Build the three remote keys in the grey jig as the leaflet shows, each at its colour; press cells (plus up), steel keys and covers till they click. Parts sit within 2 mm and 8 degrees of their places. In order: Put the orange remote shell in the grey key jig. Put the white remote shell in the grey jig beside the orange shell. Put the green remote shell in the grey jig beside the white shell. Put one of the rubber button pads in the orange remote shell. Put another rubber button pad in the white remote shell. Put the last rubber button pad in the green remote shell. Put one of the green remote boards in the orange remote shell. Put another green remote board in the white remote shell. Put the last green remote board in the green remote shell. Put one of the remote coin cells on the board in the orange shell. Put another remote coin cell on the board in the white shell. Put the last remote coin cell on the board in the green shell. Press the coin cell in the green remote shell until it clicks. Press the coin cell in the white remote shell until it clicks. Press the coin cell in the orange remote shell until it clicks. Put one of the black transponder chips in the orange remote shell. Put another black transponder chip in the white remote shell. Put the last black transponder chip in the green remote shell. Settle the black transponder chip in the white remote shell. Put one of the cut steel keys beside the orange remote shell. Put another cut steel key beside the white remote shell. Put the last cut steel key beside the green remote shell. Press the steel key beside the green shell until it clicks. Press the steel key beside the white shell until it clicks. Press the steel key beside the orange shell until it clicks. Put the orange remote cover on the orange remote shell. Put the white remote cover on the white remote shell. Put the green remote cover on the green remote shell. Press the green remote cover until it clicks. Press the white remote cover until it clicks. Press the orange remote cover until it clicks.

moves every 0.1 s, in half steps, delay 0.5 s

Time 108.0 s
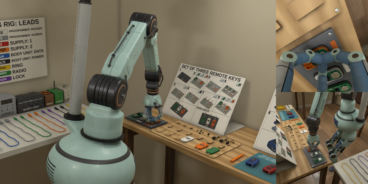C517 R519689722500600500404500530000t500495632i506504632m495504632e505559669

R499490498
R500472503497510500500
R499462511500526500500
R500466518500542500500
R500476526500554500500
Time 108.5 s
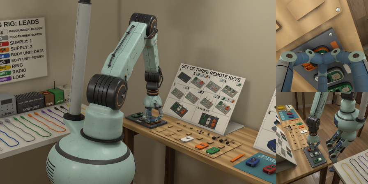C517 R519689722500600501404500530000t500495631i506504631m495504631e505559669

R500482531500562500500
R500486534500566500500
R500488534500566500500
R501492536500564500500t500512490i484491485m517489484
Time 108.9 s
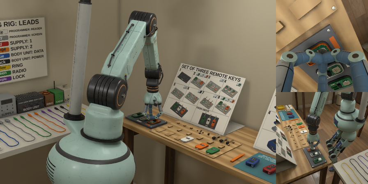C517 R519684723500600500408500538000t500496632i506504632m495504632e504556668

R501496533500558500500t500508494i489494491m512492490
R500504528501548502500t500503497i494497496m507496495
R500508518501534502500t500500499i498500499m502499498
R499504508500516500500
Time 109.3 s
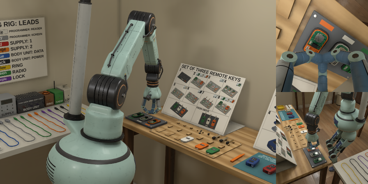C517 R519680728500600500429500570000t500496632i506504632m495504632e503557669

Rt500501498i498500498
R500500500
hold
R508502494t500500499i499500499m502499498
